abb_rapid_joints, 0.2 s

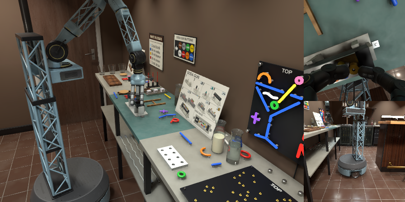R joints 17 41 -32 122 45 29 44, 448 -373 1009, 0 0 -100, -61 -80 0, 15, tips 0 -21 158, 30 120 161, 0 17 161, -30 121 161. Torso joints 679. Base. Camera -291 -1567 1554, 54 76 -37, 81 -58 0
MoveAbsJ [17.5,40.6,-31.7,122.4,44.9,29.0,43.6], vmax, fine, tool0;
g_MoveTo 14.6;
Set_thumb [0.0,-21.1,158.2];
Set_index [30.3,119.9,160.9];
Set_middle [0.0,16.7,160.9];
Set_ring [-30.3,120.5,160.6];
Set_torso [679.1];
Set_base [0.0,0.0,0.0];

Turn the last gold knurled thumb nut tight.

MoveAbsJ [16.2,41.2,-33.3,122.4,46.7,29.8,49.1], vmax, fine, tool0;
g_MoveTo 0.0;
Set_thumb [0.0,-9.3,152.3];
Set_index [30.3,111.9,166.9];
Set_middle [0.0,-1.2,149.9];
Set_ring [-30.3,112.5,166.6];
Set_base [0.1,-0.1,0.0];
